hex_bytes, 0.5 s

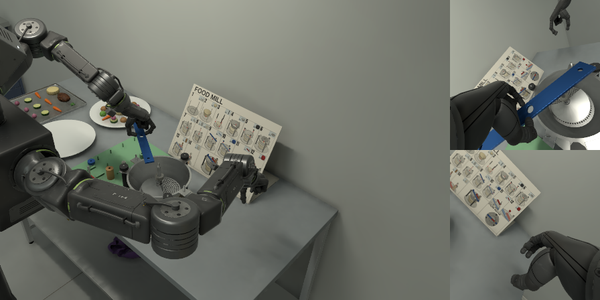R 115 851 907, 0 100 0, 59 0 81, 40, tips 13 13 104, 20 65 105, 5 66 105, -8 34 55, -18 33 50. L -229 798 1108, 0 100 -7, -95 -2 -32, 13, tips 14 -21 92, 14 -57 92, 5 -38 53, -9 -36 47, -18 -35 43. Base. Camera 1063, 3 60 80, 100 -5 0

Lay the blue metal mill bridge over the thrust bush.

800800800800800800800800800800800800800800800800800800800800800800A9970092E81883B3E9FFF800800800800800800800800800800800800800800800800800800
